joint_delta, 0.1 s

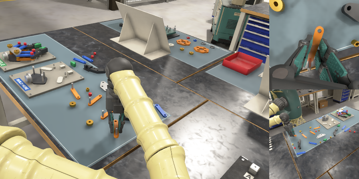R joints 147 99 39 135 -91 -100 17, 451 -471 53, 0 0 -100, 38 -92 0, 17. Torso joints 562. Base. Camera -188 -677 648, 82 19 -54, 28 -95 9

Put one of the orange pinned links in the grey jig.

R519464521496551490496483
